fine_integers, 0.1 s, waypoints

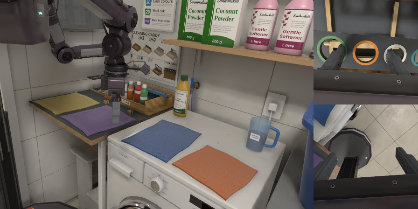R 384 -221 1044, 0 0 -100, 0 -100 0, 110. L 373 619 965, -13 19 -97, 80 60 1, 73. Base. Camera 367 -879 1321, 21 91 -35, 98 -19 8
38447,-22145,104439,-31411,11,56,11000,37278,61882,96546,-13186,-26235,-1617,7283,0,0,0

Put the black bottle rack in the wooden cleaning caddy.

38446,-22197,104428,-31401,12,34,11000,38197,60854,97253,-13895,-25899,-1671,6723,2,-17,-2
